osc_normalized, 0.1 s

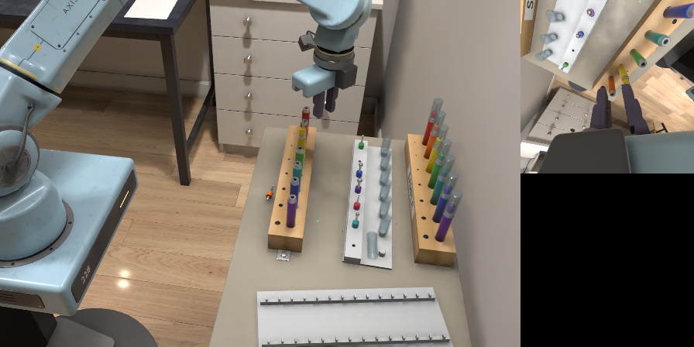R 557 265 173, 0 -1 -100, -68 -74 1, 20. Camera 546 -500 684, -11 74 -67, 99 15 1

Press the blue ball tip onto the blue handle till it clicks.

[0.088, -0.005, -0.113, 0.000, 0.000, 0.000, 0.46]
